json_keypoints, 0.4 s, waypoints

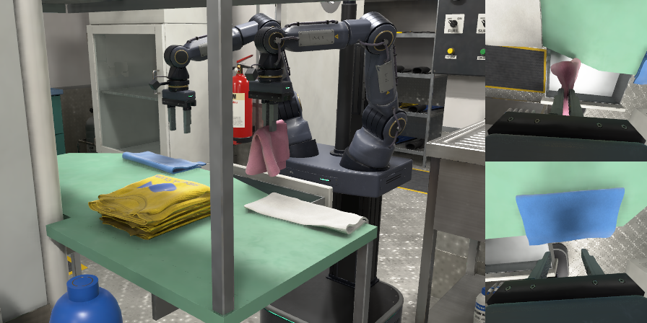R 530 -264 966, 0 0 -100, -1 -100 0, 59. L 533 104 1018, 0 0 -100, 2 -100 0, 9. Base. Camera 1558 925 1267, -72 -65 -26, -67 75 0
{"right": {"points": [529.9, -264.0, 1085.7, 530.3, -224.4, 965.8, 529.2, -303.2, 965.7]}, "left": {"points": [533.3, 103.8, 1137.5, 533.0, 89.5, 1017.5, 532.5, 118.6, 1017.6]}, "base": [0.0, 0.0, 0.000]}

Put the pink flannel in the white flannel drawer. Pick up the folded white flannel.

{"right": {"points": [528.3, -264.0, 1086.5, 528.8, -224.4, 966.5, 527.7, -303.3, 966.4]}, "left": {"points": [531.9, 103.6, 1138.0, 531.9, 91.6, 1017.9, 531.3, 116.5, 1018.0]}, "base": [40.1, 0.0, 0.001]}
